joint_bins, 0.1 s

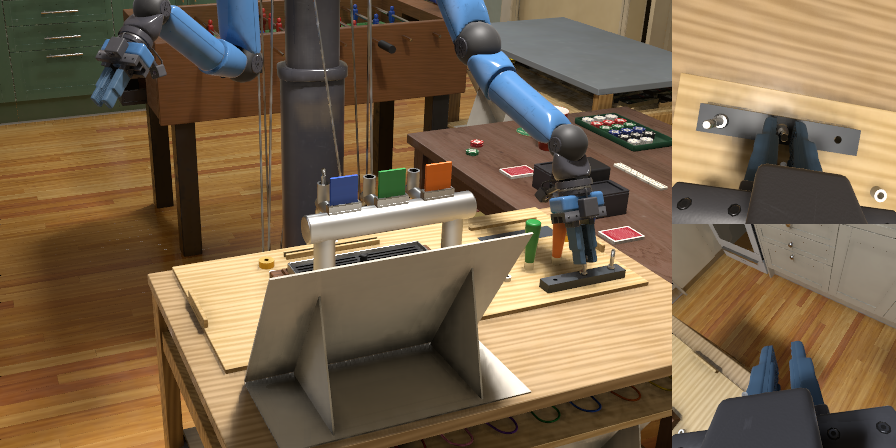R joints 43 -12 139 6 -78 -7, 392 -478 341, 63 -44 -64, -58 -81 0, 16. L joints 21 33 39 5 -47 -11, 655 422 63, 41 9 -91, 21 -98 0, 15. Torso joints 840. Base. Camera 2126 -322 838, -90 15 -41, 17 99 1

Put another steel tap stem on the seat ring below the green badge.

128 128 128 128 128 128 42 128 128 128 128 128 128 0 128 128 128 128
